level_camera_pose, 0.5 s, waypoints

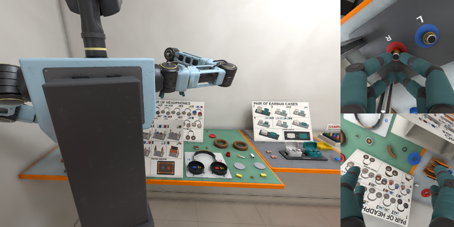R 11 211 896, 0 100 0, -93 0 -36, 112, tips 19 -66 131, 19 66 131, -19 66 131, -19 -66 131. L -442 553 754, 4 100 -3, -84 5 54, 9, tips 19 10 130, 19 -15 130, -19 -8 131, -19 5 131. Base. Camera 590, 0 35 94, 100 0 0
R503553474500600500407500464112t500500500i500500500m500500500r500500500 L389638439504600497416505554009t500500500i500500500m500500500r500500500 B500500500

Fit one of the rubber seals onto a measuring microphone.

L389638439504600497416505554032t500514500i500491500m500485500r500518500
